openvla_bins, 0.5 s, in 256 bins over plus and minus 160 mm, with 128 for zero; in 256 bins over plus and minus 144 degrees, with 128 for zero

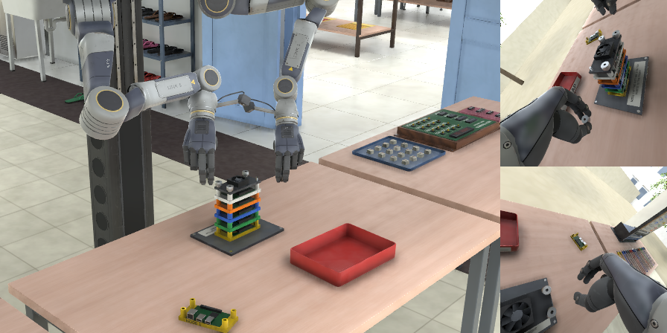R -103 24 1816, -1 93 36, -1 36 -93, 23, tips 15 27 125, 24 65 126, 6 66 126, -10 40 66, -22 39 60. L 85 26 2019, -1 93 37, -5 -37 93, 9, tips 14 -34 124, 24 -57 125, 7 -58 125, -10 -43 56, -22 -42 51. Base. Camera 1686, 1 -93 -37

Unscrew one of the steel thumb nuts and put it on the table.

148 118 169 128 129 129 58 128 129 128 128 129 127 128 127 128 127 128 128 129 128 127 147 171 173 127 169 144 0 128 128 128 128 128 128 128 128 128 128 128 128 128 128 128 128 128 128
